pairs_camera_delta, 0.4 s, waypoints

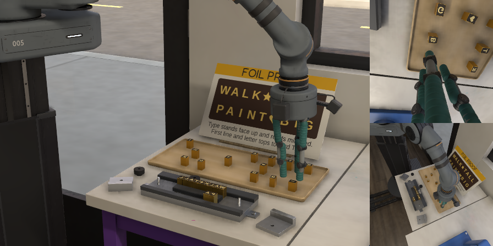R 248 110 1287, 6 94 33, -42 -27 87, 31. Camera 587, -1 -94 -34

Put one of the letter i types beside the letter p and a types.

position x=+3 y=+13 z=+3 rotation rx=+0.0 ry=+0.1 rz=-0.1
